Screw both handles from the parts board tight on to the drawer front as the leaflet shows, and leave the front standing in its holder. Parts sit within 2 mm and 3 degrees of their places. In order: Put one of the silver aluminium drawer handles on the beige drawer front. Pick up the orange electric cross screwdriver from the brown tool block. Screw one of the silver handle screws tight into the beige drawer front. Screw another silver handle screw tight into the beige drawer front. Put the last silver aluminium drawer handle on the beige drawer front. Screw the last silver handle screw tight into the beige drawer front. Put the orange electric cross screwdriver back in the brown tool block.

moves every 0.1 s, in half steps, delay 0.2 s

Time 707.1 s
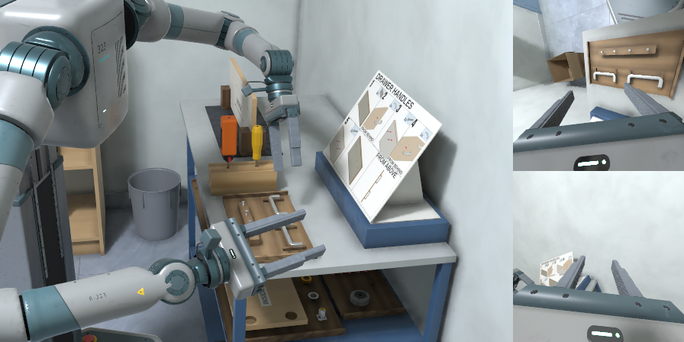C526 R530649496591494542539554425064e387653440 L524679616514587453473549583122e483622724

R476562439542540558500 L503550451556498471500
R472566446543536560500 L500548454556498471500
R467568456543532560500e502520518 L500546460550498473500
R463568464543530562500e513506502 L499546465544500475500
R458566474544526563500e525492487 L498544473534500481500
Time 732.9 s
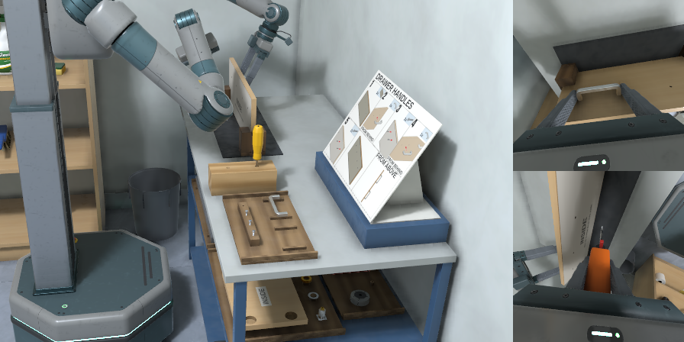C526 R461677780526582551415544472041e468664678 L491687811458590491520499402105e449604861

R435526559525492456500e423564515
R437520546525492456500
R444514533527494455500
R449512525529496455500 L497498497
R454508515529500455500
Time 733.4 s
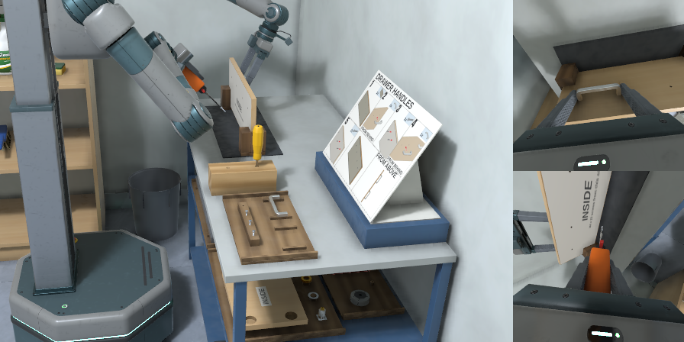C526 R449684795547560564435573479041e453676682 L491687811458590491520499402105e449604861

R462504506530502456500
R470500497530506456500e451528472
R480496490532510458500e456524475
R490494482532514458500e456522481
R499494477532518458500e458520487
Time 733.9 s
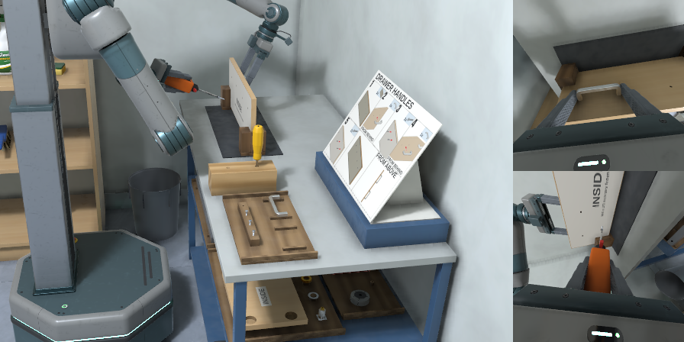C526 R441686797563526573463593498041e440684677 L491687811458590491520499402105e449604861

R507492477528518463500e467516496
R512492479524516469500e480510502
R518494486517512480500
R520496491511508488500
R518496496
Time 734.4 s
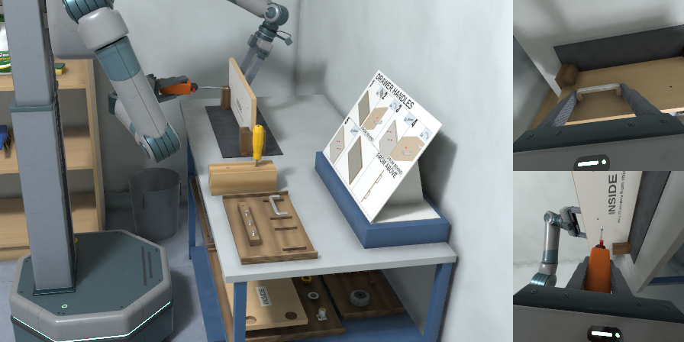C526 R442685794574493566490597522041e434687675 L491687811458590491520499402105e449605861

R512496498
R506496500
hold
hold
hold
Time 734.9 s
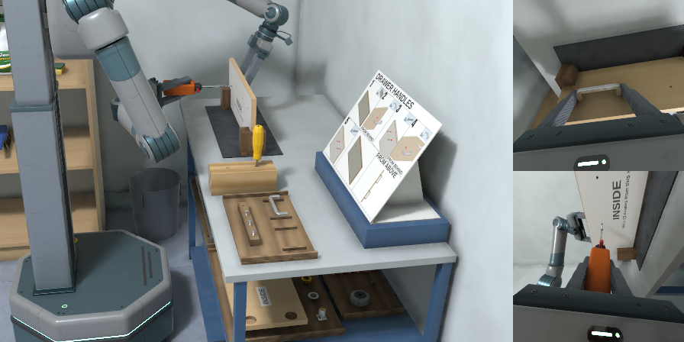C526 R446685793576488564494597525041e434687676 L491687811458590491520499402105e449605861

hold
hold
R499496496
R500496494
hold
